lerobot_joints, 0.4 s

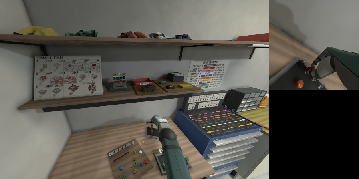R joints 6 75 45 21 0, 836 -70 62, 2 0 -100, 99 -11 2, 2, tips 16 34 125, 16 58 126, 7 44 68. Torso joints 704. Base. Camera 33 169 872, 92 -4 -39, -4 -100 0
{"j1.pos": 6.2, "j2.pos": 75.4, "j3.pos": 45.2, "j4.pos": 21.3, "j5.pos": 0.0, "grip.pos": 2, "thumb_x.pos": 15.8, "thumb_y.pos": 33.7, "thumb_z.pos": 124.6, "index_x.pos": 16.0, "index_y.pos": 58.3, "index_z.pos": 126.0, "middle_x.pos": 6.6, "middle_y.pos": 43.8, "middle_z.pos": 67.8, "t1.pos": 703.5, "forward.pos": 0.0, "left.pos": 0.0, "turn_left.pos": 0.0}

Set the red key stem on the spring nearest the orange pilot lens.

{"j1.pos": 6.2, "j2.pos": 75.4, "j3.pos": 45.2, "j4.pos": 21.4, "j5.pos": 0.0, "grip.pos": 12, "thumb_x.pos": 15.7, "thumb_y.pos": 28.1, "thumb_z.pos": 124.7, "index_x.pos": 15.6, "index_y.pos": 64.2, "index_z.pos": 126.0, "middle_x.pos": 6.7, "middle_y.pos": 43.9, "middle_z.pos": 68.9, "t1.pos": 703.5, "forward.pos": 0.2, "left.pos": 0.0, "turn_left.pos": 0.0}
